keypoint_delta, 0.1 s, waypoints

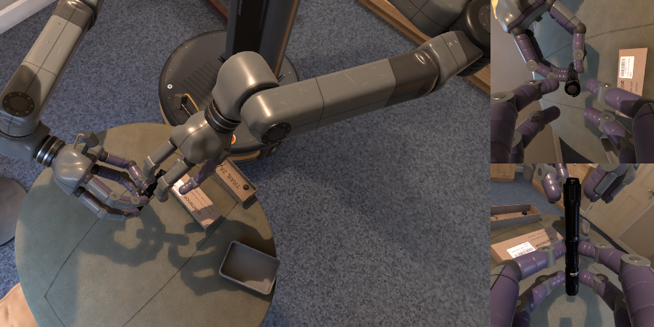R -143 793 243, 85 37 -36, -16 -48 -86, 11, tips 22 -15 175, 22 16 175, -22 16 175, -22 -18 175. L -77 719 257, -50 79 -34, 63 61 48, 34, tips 22 26 176, 22 -27 176, -22 -26 176, -22 27 176. Camera 894, 9 92 39, 100 -10 0

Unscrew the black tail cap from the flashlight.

R500500500497494491501505510t500524488i500464480m500463479r500536481 L500499500496498498502504502t500498500i500503500m500502500r500498500
